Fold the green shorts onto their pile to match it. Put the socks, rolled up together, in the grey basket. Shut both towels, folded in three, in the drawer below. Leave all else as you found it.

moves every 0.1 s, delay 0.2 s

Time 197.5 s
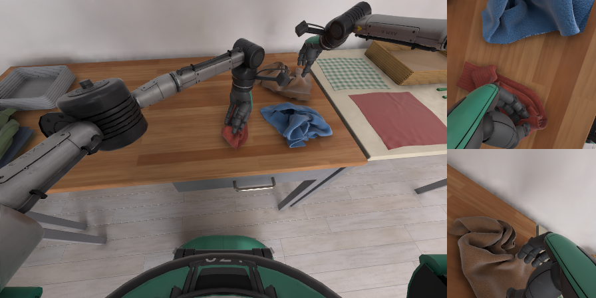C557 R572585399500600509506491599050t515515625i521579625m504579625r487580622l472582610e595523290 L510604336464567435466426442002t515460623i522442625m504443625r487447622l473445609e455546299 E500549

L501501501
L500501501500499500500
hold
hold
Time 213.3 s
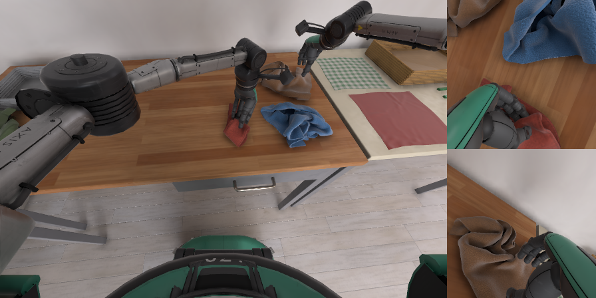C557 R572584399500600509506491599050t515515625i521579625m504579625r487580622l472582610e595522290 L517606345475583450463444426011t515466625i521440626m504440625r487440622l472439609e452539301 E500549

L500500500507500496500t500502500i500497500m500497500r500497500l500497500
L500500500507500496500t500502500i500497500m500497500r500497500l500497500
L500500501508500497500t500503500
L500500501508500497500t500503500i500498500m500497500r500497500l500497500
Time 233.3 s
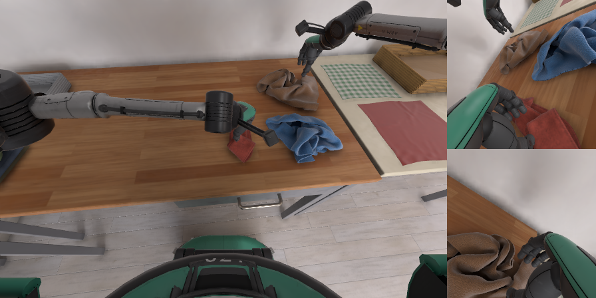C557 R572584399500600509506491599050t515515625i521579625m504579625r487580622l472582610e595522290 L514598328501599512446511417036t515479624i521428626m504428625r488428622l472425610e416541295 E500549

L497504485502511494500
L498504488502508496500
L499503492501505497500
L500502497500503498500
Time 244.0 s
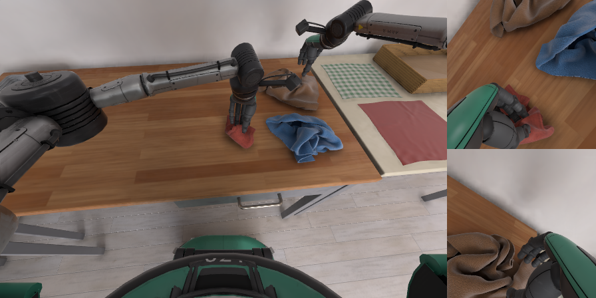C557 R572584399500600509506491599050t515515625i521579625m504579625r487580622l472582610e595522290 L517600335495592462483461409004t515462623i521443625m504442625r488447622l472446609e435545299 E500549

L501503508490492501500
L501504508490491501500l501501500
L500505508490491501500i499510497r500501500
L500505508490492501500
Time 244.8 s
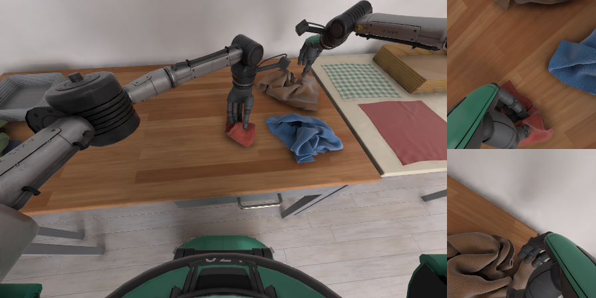C557 R572584399500600509506491599050t515515625i521579625m504579625r487580622l472582610e595522290 L518603341505576435506435424004t514462624i521444626m504443625r488448621l473447609e451545300 E500549

L500500501499499500500
hold
hold
hold
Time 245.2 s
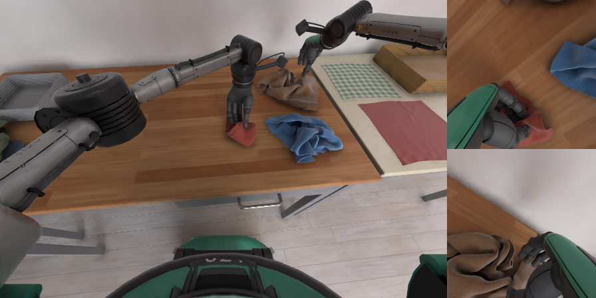C557 R572584399500600509506491599050t515515625i521579625m504579625r487580622l472582610e595522290 L518603342507574433507433426004t514462624i521444626m504443625r488449622l473447609e452545300 E500549

L500500501501501500500
L500501502502501501500
L500502502504502501500t502488496i500508497m500504499r500499500l500499500
L501502503506503500500t502496499i500502499m500501500r500495500l499495500
L500502504507503500500t501502501i500498500m500498501r500492500l500494500
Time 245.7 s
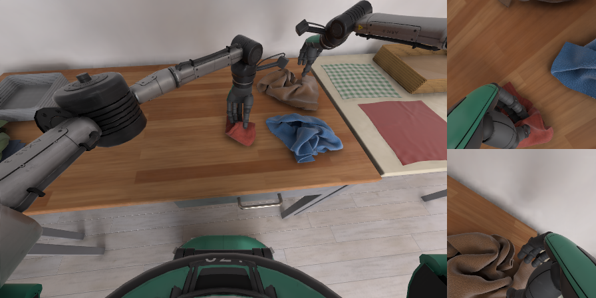C557 R572584399500600509506491599050t515515625i521579625m504579625r487580622l472582610e595522290 L519604343505576436506436424004t514463624i521444626m504443625r488449622l473447609e452545300 E500549

L501502504507503501500t501503500i500497500m500498500r500493500l500493500
L501502503508503501500t501504500i500496500m500496500r500494500l500494500
L501501503509503500500m500498500r500498500l500497500
L499500502509502500500t500504500i500497500m500497500r500497500l500496500
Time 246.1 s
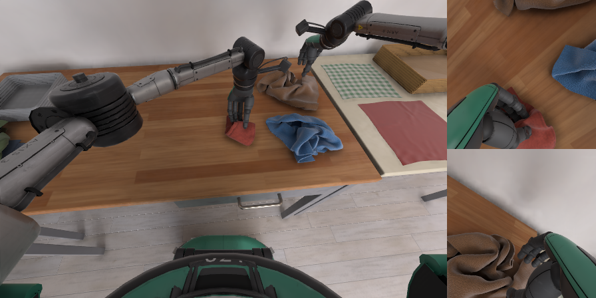C557 R572584399500600509506491599050t515515625i521579625m504579625r487580622l472582610e595522290 L519605344502582443504443418010t515466625i521441626m504441626r488441622l473440609e451545300 E500549

L500500501508500500500t500502500
L500500501508499500500t500502500i500498500m500498500r500497500l500497500
L500500501509500500500t500502500i500498500m500498500r500497500l500498500e491496501
L499500501509500501500i500498500m500498500r500497500l500498500
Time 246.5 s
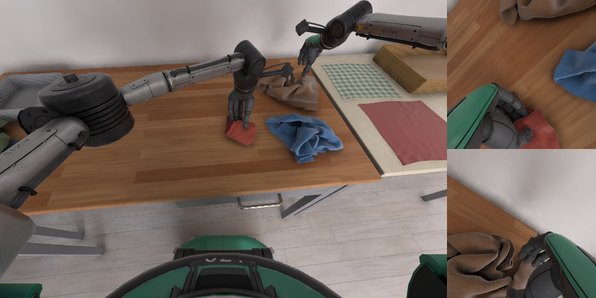C557 R572584399500600509506491599050t515515625i521579625m504579625r487580622l472582610e595522290 L519606346501589455502455411017t515469624i521438626m504437625r488437622l473435609e446546300 E500549

L500500500509500501500t500502500i500498500m500498500l500498500
L500500500509500500500t500502500i500498500m500498500r500498500l500497500
L500500500509500500500t500502500i500498500m500498500r500498500
L500500500508500500500t500502500i500497500m500497500r500498500l500497500
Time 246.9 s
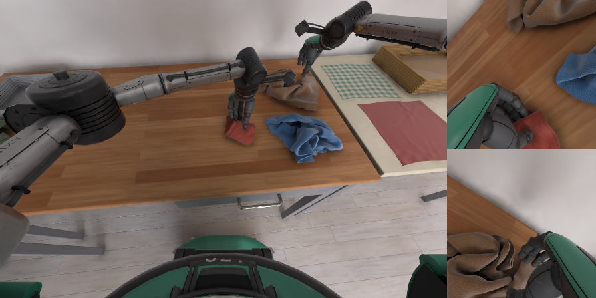C557 R572584399500600509506491599050t515515625i521579625m504579625r487580622l472582610e595522290 L519606346500594466502466406021t515471624i521435626m504435625r488435622l473433609e443545300 E500549

L500500500508501500500t500502500m500498500r500498500
L499500500509500500500t500503500i500497500m500498500r500498500l500498500
L500500500509500501500m500498500r500498500
L500500499509500501500t500503500i500498500m500497500r500497500l500498500
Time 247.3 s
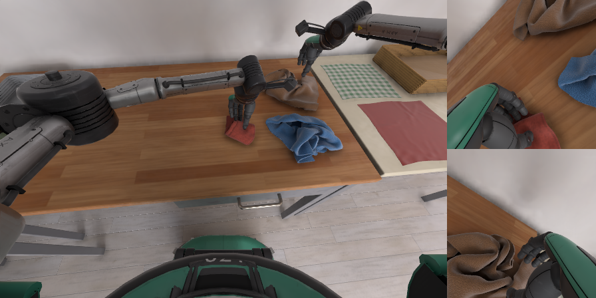C557 R572584399500600509506491599050t515515625i521579625m504579625r487580622l472582610e595522290 L519606347500598480502480402027t515474624i521432626m504432625r488432622l472430609e439545300 E500549

L500499499509500500500l500498500
L500500499508500500500t501503500i500498500m500498500r500498500l500497500
L500500499506500500500t501503500r500498500
L500500499505500500500t501503500m500499500
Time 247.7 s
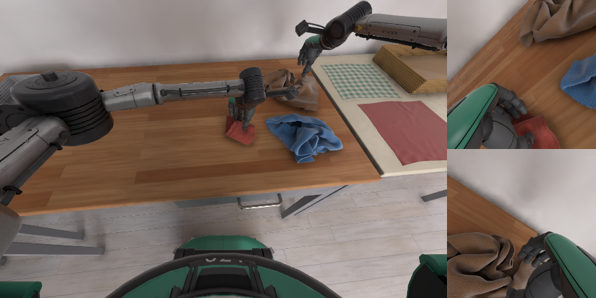C557 R572584399500600509506491599050t515515625i521579625m504579625r487580622l472582610e595522290 L519606347500600493502493400032t515477624i521430626m504429626r488429622l472427609e438545300 E500549

L500500499503500500500
L500500499502500500500
hold
hold
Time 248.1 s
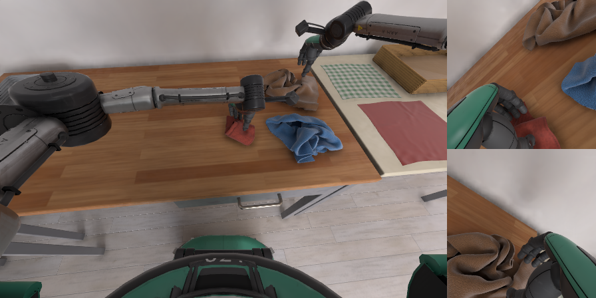C557 R572584399500600509506491599050t515515625i521579625m504579625r487580622l472582610e595522290 L519606347500600498502498400036t515479624i521429626m504428626r488427622l472426609e437545300 E500549

hold
Lt500500501
hold
Lt500499500
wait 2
L500496499501501500500i500499500l500499500
L499491498502503500500i500498500m500499500r500499500
L498487496503504500500t500501500l500499500e492491501
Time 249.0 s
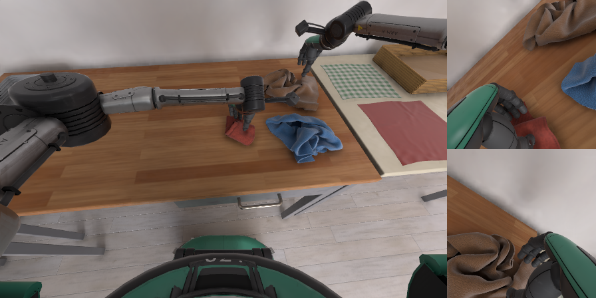C557 R572584399500600509506491599050t515515625i521579625m504579625r487580622l472582610e595522290 L519606347500600498502498400035t515479624i521429626m504428626r488427622l472426609e437545300 E500549

L498485494505505500500t500502500i500498500m500498500r500498500l500498500e490490501
L498489492506507500500m500498500e488494500
L496495490506508499500t500502500i500498500m500498500r500498500l500498500e485497498
L495499489506509499500t500502500m500498500l500498500
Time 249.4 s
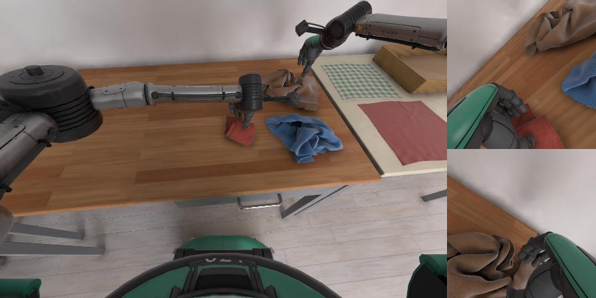C557 R572584399500600509506491599050t515515625i521579625m504579625r487580622l472582610e595522290 L518601345500600504496504400038t515480624i522426626m504427626r488426622l472424609e433542300 E500549

L495500490506510499500t500502500i499498500m500498500r500498500l500498500
L495501489506511499500t500502500m500498500r500498500l500498500
L495500488506511499500t500502500i500498500l500498500
L495500489506509499500t500502500i500498500m500498500r500498500l500498500
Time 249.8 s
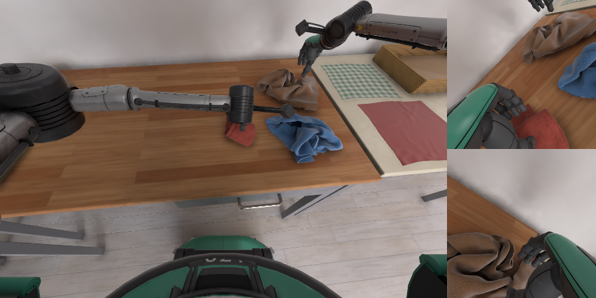C557 R572584399500600509506491599050t515515625i521579625m504579625r487580622l472582610e595522290 L516600341503599513482514403042t515482624i521424626m504424626r488424622l472422609e425542298 E500549

L495501490505508499500t500502500
L496500492504506499500l500499500
L497500495503504499500i500499500r500499500
L498500497
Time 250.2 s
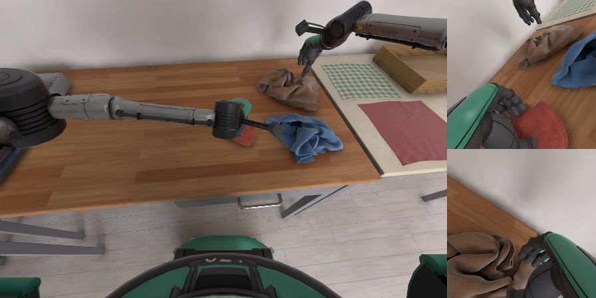C557 R572584399500600509506491599050t515515625i521579625m504579625r487580622l472582610e595522290 L514600337506598521471521407046t515484624i521423626m504422626r487422622l472420609e420542296 E500549

L499500499500501500500
hold
hold
hold
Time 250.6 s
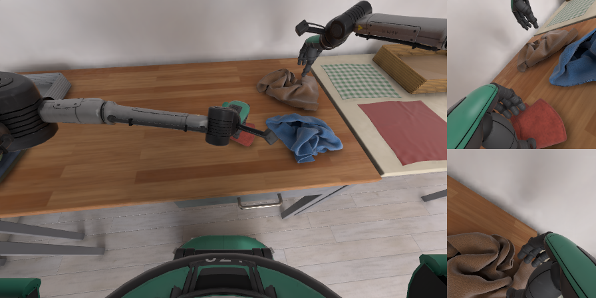C557 R572584399500600509506491599050t515515625i521579625m504579625r487580622l472582610e595522290 L514600336508597523467524409047t515484624i521422626m504422626r487421622l472420609e417542295 E500549

L500501499500501500500
L500503498500502500500t500501500i500499500m500499500r500499500l500499500
L499505497500503500500
L498506497500503500500l500499500
L498508497500503500500t500501500
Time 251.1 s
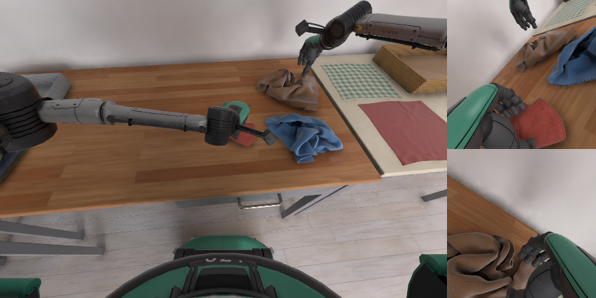C557 R572584399500600509506491599050t515515625i521579625m504579625r487580622l472582610e595522290 L514601336508597523465524409048t515485624i521421626m504422626r487421622l472419609e416543295 E500549

L499510498500503500500
L500510499e499502499
L500509500e500501500
L500506500
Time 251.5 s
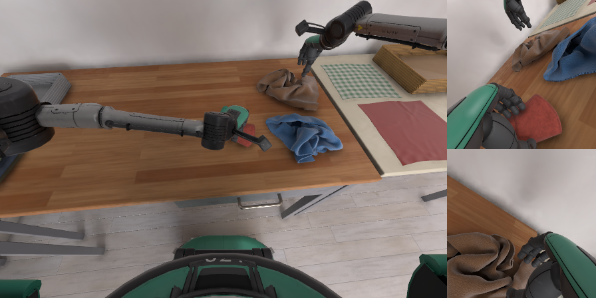C557 R572584399500600509506491599050t515515625i521579625m504579625r487580622l472582610e595522290 L513604335509597522461524411049t515485624i521421626m504421626r487420622l472419609e415544294 E500549

L500504499
hold
L500501500
hold
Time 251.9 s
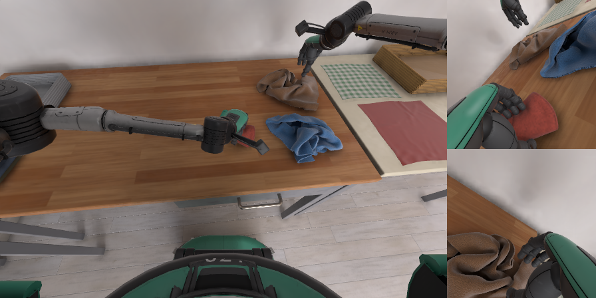C557 R572584399500600509506491599050t515515625i521579625m504579625r487580622l472582610e595522290 L513607335509597522461524411049t515486624i521421626m504421626r487420622l472419609e416545294 E500549

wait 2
L500500500
L500501500
L500503500
L500503500
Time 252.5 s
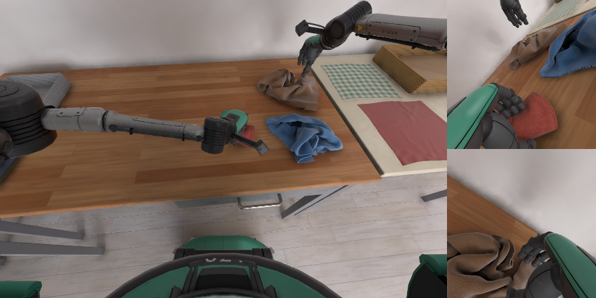C557 R572584399500600509506491599050t515515625i521579625m504579625r487580622l472582610e595522290 L513608335509597522461524411049t515486624i521421626m504421626r487420622l472419609e416545294 E500549

L500502500
L500502501
L500503501
L500503500m500499500
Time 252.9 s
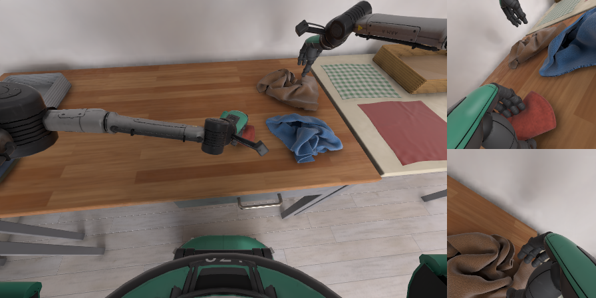C557 R572584399500600509506491599050t515515625i521579625m504579625r487580622l472582610e595522290 L513609335509597522461524411050t515486624i521421626m504421626r487420622l472419609e416546294 E500549

L500502500m500499499
L500502500
hold
Lt501500500
hold
Li501499499
L500503500t501501500
Lm500500501
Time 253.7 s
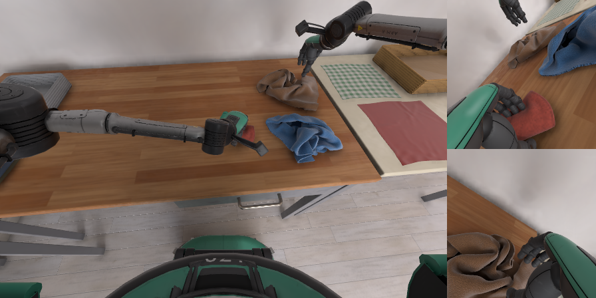C557 R572584399500600509506491599050t515515625i521579625m504579625r487580622l472582610e595522290 L513610335509597522461524411050t515485624i522420625m504420625r487420622l472419609e416546294 E500549

L500502500
hold
Li500501501
hold
Lt502501501i499501501
Lm500501500
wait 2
Lt501498500i500503500m500503500r500503500l500502500
L501502500501500499500t501495500m500501500r500506500l500506500
L501502500502500499500t501489498i500506499m500503499r500506500
L500501501502500499500t501482497i500509499m500505499r500505500l500505500
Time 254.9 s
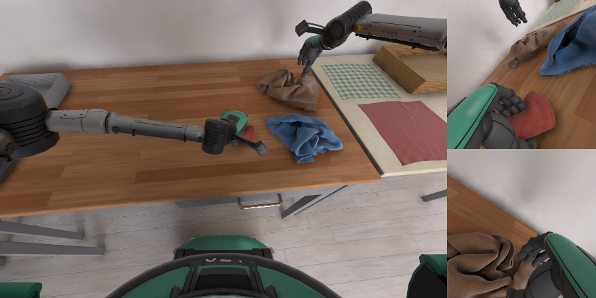C557 R572584399500600509506491599050t515515625i521579625m504579625r487580622l472582610e595522290 L513609335509597522461524411049t515486625i521421626m504421625r487421622l472419609e416546294 E500549

L500501501502500499500t501477495i500513498m500508499r500504500l500504500
L500501501503500499500i500512498m500507499r500504500l500504500
L500501501t501487496i500511498m500508499r500506500l500506500
L500500501502500499500t501492498i500509498m500507499r500507500l500507500
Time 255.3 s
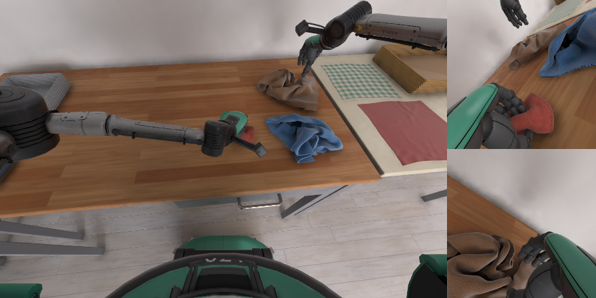C557 R572584399500600509506491599050t515515625i521579625m504579625r487580622l472582610e595522290 L514610336511596525461528412020t516465621i521431625m504428624r487428622l472426609e416547294 E500549

L501501501502500499500i500509498
L501502501502500499500t501492498i500509498m500505499r500504500l501504500
L501501501502500499500t501491497i500510498m500505499r500503500l501503500
L500501501502500499500m500505499r500503500
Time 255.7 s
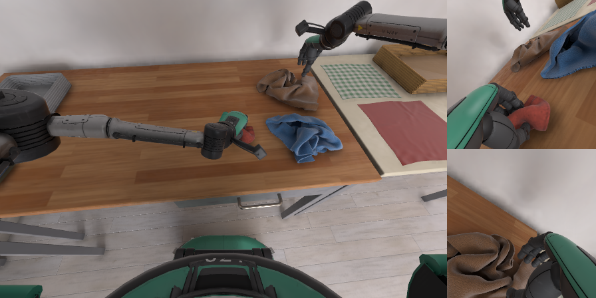C557 R572584399500600509506491599050t515515625i521579625m504579625r487580622l472582610e595522290 L514610337512595528462531413012t516461621i521435624m504433624r487435622l472434609e416548293 E500549

L500501501502500499500t500490496i499510497m501506499r500503500l500502500
L501501501502500499500i499511497l500502500
L501501501502500499500t500489497r500502500
L501501501502500499500m500506499
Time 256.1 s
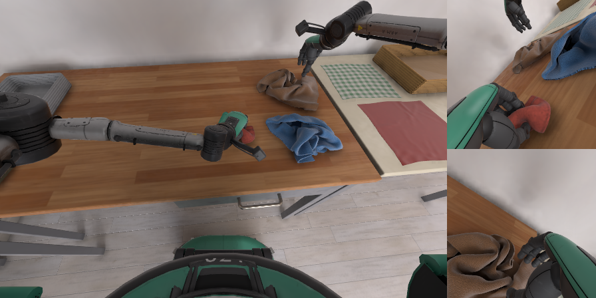C557 R572584399500600509506491599050t515515625i521579625m504579625r487580622l472582610e595522290 L514610337514594531462534414010t517460621i521436625m504435624r487438622l473437609e416549293 E500549

L501501501502500499500t501489496r500502500l500501500
L501501502502500499500t501488495i499512496m500507498r500502500l500502500
L500501502502500499500i499513496r500503500
Ll500502500
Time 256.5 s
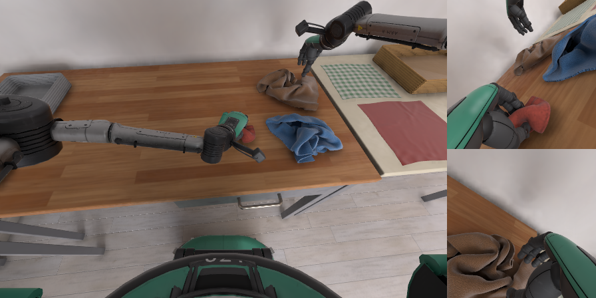C557 R572584399500600509506491599050t515515625i521579625m504579625r487580622l472582610e595522290 L515610338515593534463537415009t517460621i521436625m504436625r487440622l473438609e416550293 E500549

L500502500501500500500
hold
Lt500487496
hold
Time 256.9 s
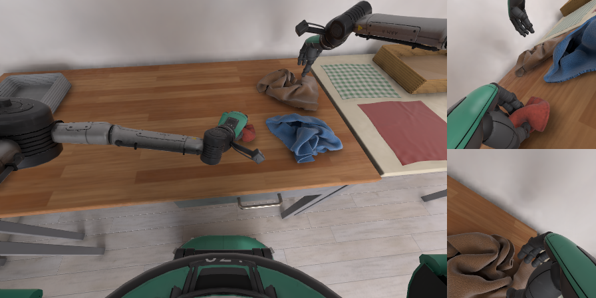C557 R572584399500600509506491599050t515515625i521579625m504579625r487580622l472582610e595522290 L515610338516592536463539416008t517460621i520436625m504437625r487442622l473440609e415551292 E500549

Li500513496
Lt501487495m500507498l500501500
Li500514496r500501499
hold
Lt500486495
Lm501508497r500501500
hold
Li499515495r500502500l500501500
hold
L500500500t501485494
L500499501498499501500
L501498503496499501500
L501496504494498502500
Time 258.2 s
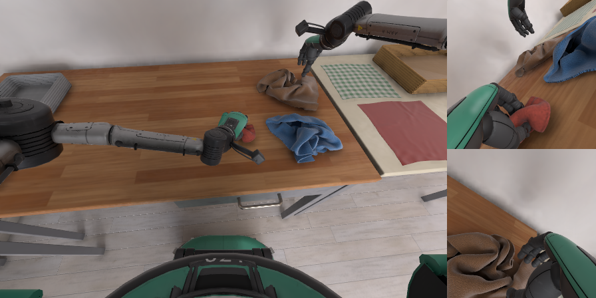C557 R572584399500600509506491599050t515515625i521579625m504579625r487580622l472582610e595522290 L515610338516592536463539416008t517460622i520437626m504437625r487444622l473442609e415551292 E500549

L500494504493497503500
L500492504492496503500
L501490504491496503500
L501490503490496503500
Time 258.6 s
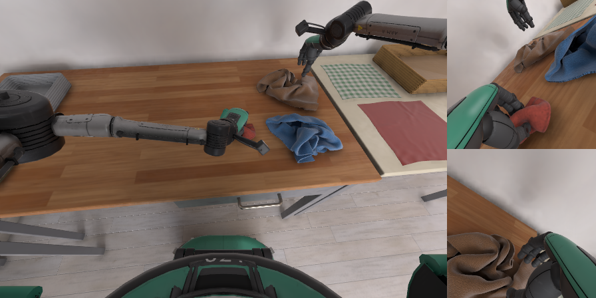C557 R572584399500600509506491599050t515515625i521579625m504579625r487580622l472582610e595522290 L514607339511596526466528410008t517461622i520437625m504438625r487444622l473442609e418548294 E500549

L500489504490496504500
L500490503490496504500e509487506
L501489503491496503500e510487506
L501491503491496503500
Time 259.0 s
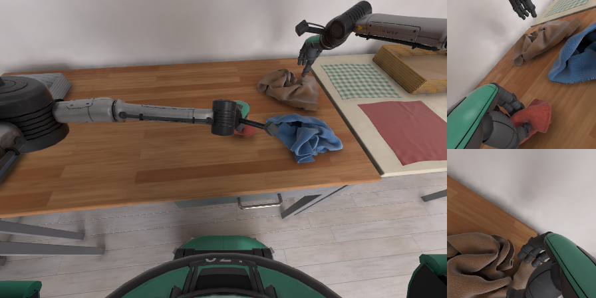C557 R572584399500600509506491599050t515515625i521579625m504579625r487580622l472582610e595522290 L514604340505599514469515406008t517461623i520438625m504438625r487444622l473442609e420544296 E500549

L501492503492497503500m500508497
L500494502495498502500
L500496501497499501500l500501500
Lt501483493r500501500
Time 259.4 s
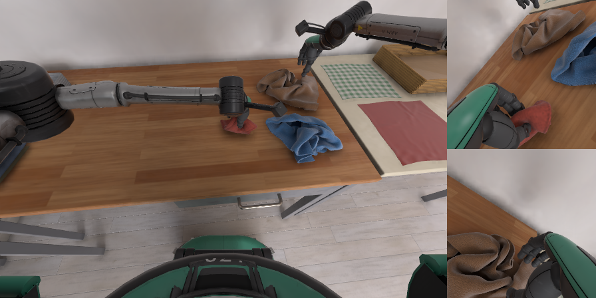C557 R572584399500600509506491599050t515515625i521579625m504579625r487580622l472582610e595522290 L514601341500600501474501403008t517461623i520438625m504439625r487444622l473442609e424540298 E500549

hold
hold
L500500500498499500500
L500500500497499501500i500514496
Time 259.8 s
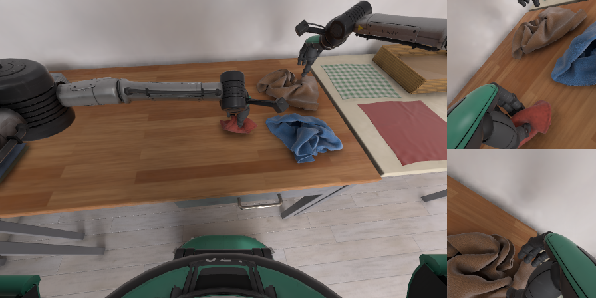C557 R572584399500600509506491599050t515515625i521579625m504579625r487580622l472582610e595522290 L514600341500600500474500403008t516461623i520438625m504439625r487445622l472443609e425540298 E500549

L499500501495499501500
L499500501493498501500
L499500501491497501500t501482493r500501500
L500500502490497502500i499514495l500501500
